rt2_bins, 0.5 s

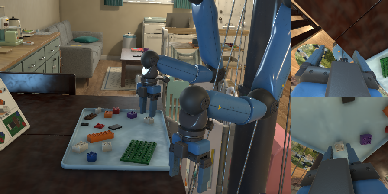R 268 -268 53, 0 0 -100, 9 -100 0, 45. L 536 217 61, 0 0 -100, 0 -100 0, 94. Base. Camera 1181 784 547, -62 -73 -29, -77 64 4

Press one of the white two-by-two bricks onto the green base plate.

0 122 129 126 128 128 128 132 128 128 128 128 128 128 0 128 128 128
